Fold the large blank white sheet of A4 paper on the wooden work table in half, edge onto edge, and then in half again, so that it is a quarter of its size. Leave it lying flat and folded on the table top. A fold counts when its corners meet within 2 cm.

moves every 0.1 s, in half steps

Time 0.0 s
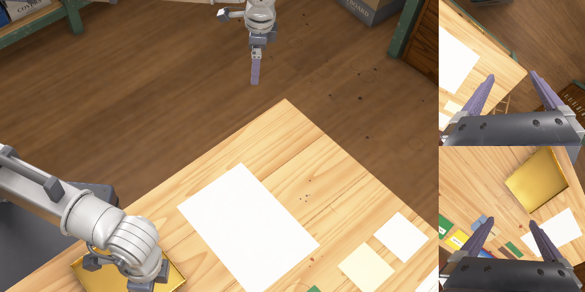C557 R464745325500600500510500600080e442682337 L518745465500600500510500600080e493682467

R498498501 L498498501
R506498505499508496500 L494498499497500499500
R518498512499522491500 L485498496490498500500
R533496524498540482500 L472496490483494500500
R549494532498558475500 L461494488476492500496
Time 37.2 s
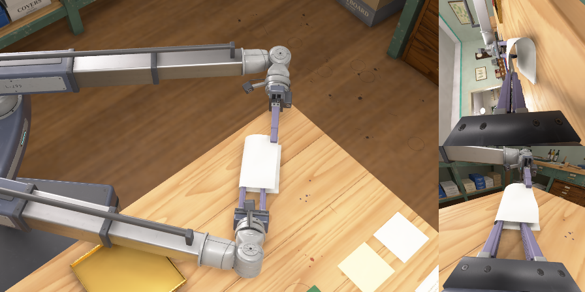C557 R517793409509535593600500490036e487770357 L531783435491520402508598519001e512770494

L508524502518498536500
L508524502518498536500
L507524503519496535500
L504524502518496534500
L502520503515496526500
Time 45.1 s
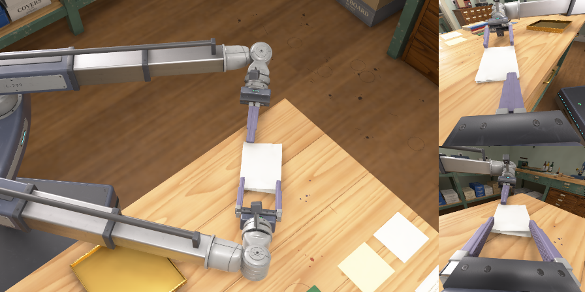C557 R521787409510527596599500490078e491770356 L516792442488535407401500513000e499770498

R494532495484500501500
R498530501484500501500
R498520501488500501500
hold
R500504500
hold
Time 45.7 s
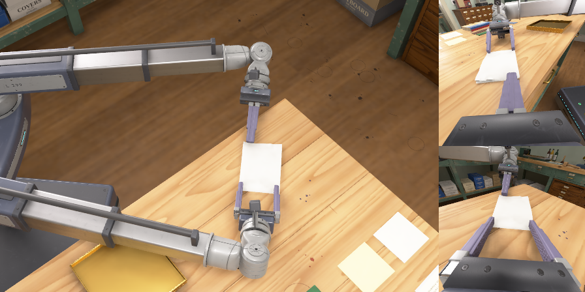C557 R520792409510536593599500490078e490770357 L516792442487535407401500513000e499770498

hold
R500490500506500498500 L498488501494500502500
R499474496512500497500 L499474503487500502500
R498454482522500497500 L501454516479500502500
R495438465527500496500 L504438534473500504511
R493428451531500496500 L505428550469500504500
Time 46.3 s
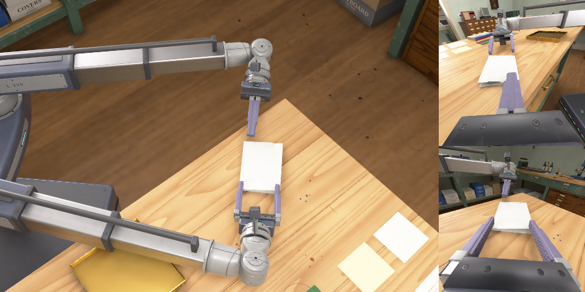C557 R520786406510524597599500490078e490770352 L517786445487524404401500513000e500770502

R492426442531500496500 L506426559469500504540
R491426434532500498500 L508426565469500504540
R492430431529500497500 L509430566471500503540
R493442440525500498500 L506442559475502502540
R494456456518500498500 L504456545482500502540
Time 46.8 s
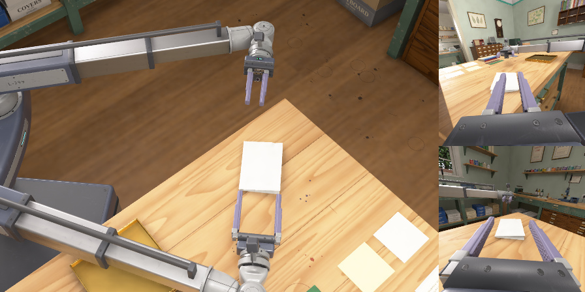C557 R519770391511499599599500489078e489770337 L519770460487499401401500513030e502770517

R496474476 L501474526489500502540
R496486491 L500486510496500501540
L498494501500500500532
R498496501500500500500
L498498501500500500500
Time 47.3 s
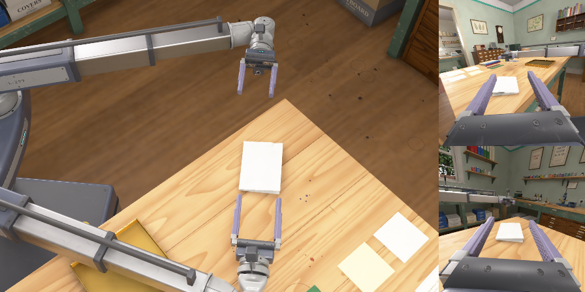C557 R518767388511495599599500489078e488770335 L519767463487495401401500513075e503770519

hold
R499500503500500500482 L501500497500500500460
R501510516496500501500 L511510480504500499460
R504522531488500501500 L524522460511500498460
R509536549482500502500 L539538440518500498460
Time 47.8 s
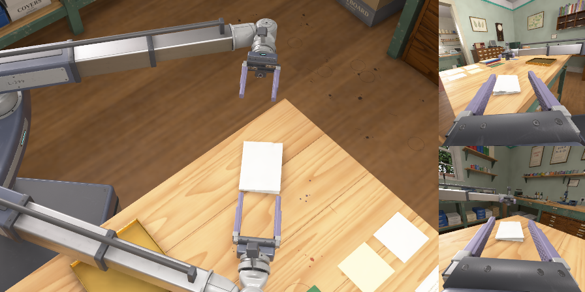C557 R519769390511498599599500489069e489770337 L522769460486498401401500514067e505770517

R514546560478500503500 L546548425522498497460
R514552568475500502500 L551552419525498498460
R514552563475502502500 L550552420524498496460
R510544554479502502500 L544544434521498495460
R507534539484502501500 L531536453518498498500
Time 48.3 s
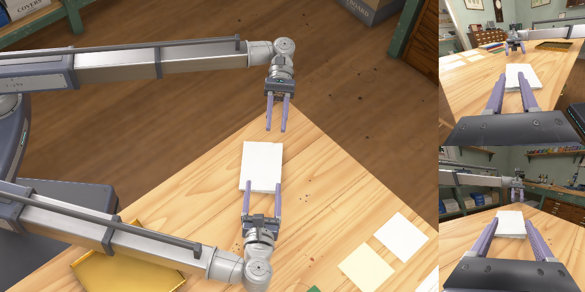C557 R523781405511517598599500489060e492770350 L533781442488517402401500513022e516770500

R504534524482500502500 L515536473518500498500
R501540509479500502500 L505540489521500498500
R498542501479500502500 L499540498519500497500
R497536499482500502500 L497536499518500498500
R497528499487500502500 L497528499513500498500
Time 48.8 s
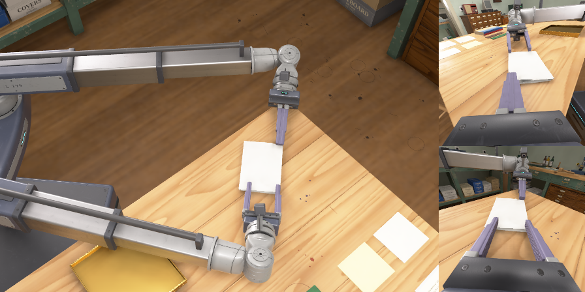C557 R523790408511532594599500489060e492770355 L536790438488532406401500513000e518770495

R498518501491500501500 L498518501509500499500
R498508501 L498508501506500498500
L498502501503500501500
R500490500504500499500 L498490501497500502500
R498474497511500498500 L499476503489500502500
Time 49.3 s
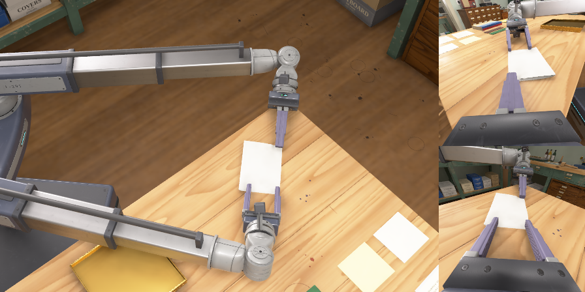C557 R523792408511534593599500489060e493770356 L536792438488534407401500512000e518770495

R496452483521500498500 L500454517479496502500
R494436466527500496500 L502436535472490502510
R492428450531500496500 L503430551468486502500
R491426441533500495513 L505428557468486502540
R489426435531500496500 L506428562468486500540
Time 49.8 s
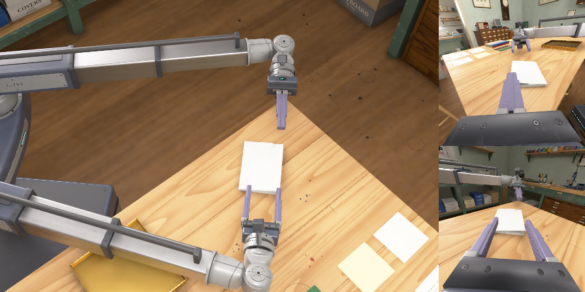C557 R523781401511516598599500488060e491770345 L536781445494517402400500506000e514770505

R490430432531500496520 L507430568468484500540
R491442441525500498500 L506440562476486500540
R493456454518500498500 L504454548480490499540
R494474477 L501474526490494500540
R496488491504500499500 L500486510496498501540
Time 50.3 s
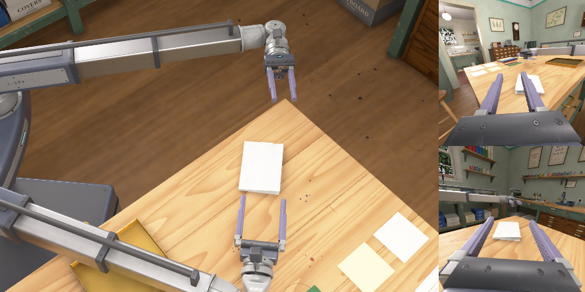C557 R521768387512495599599500488080e490770334 L538768459505496400400500495044e510770517

L498494501497500499536
hold
L497498499500500500500
hold
hold
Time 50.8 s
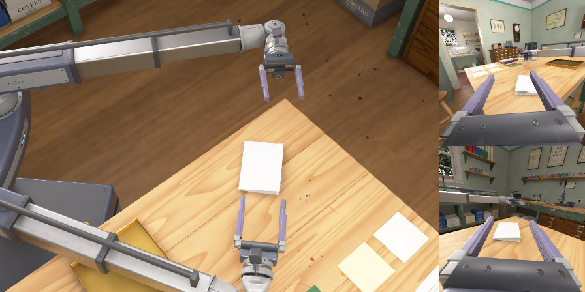C557 R521767387512495599599500488080e490770334 L538767459505494400400500495080e510770517

hold
hold
hold
hold
hold
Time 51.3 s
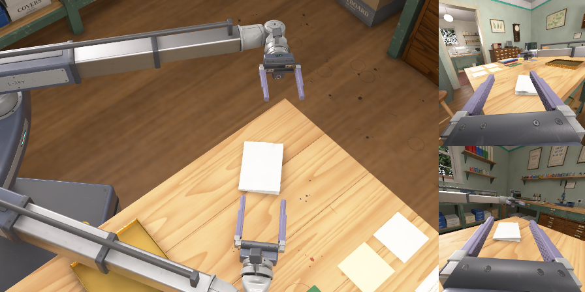C557 R521767387512495599599500488080e490770334 L538767459505495400400500495080e510770517

hold
hold
hold
hold
hold
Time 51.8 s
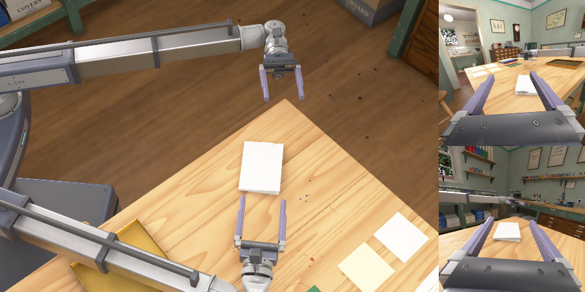C557 R521767387512495599599500488080e490770334 L538767459505495400400500495080e510770517

done
